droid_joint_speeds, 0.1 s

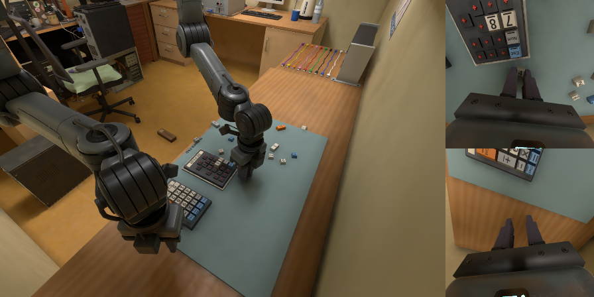R joints -14 2 -1 108 19 -95 43, 348 -270 100, 0 0 -100, 87 49 0, 28. L joints 3 -4 -32 78 12 -82 1, 388 32 26, 0 0 -100, 33 94 0, 16. Torso joints 626. Base. Camera 526 -348 537, -35 61 -71, 85 52 2

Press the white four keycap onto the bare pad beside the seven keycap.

[0.00, 0.00, 0.00, 0.00, 0.00, 0.00, 0.00, 0.70, -0.01, 0.04, -0.04, 0.18, 0.02, -0.15, 0.01, 0.89, 0.000, 0.000, 0.000, 0.00]
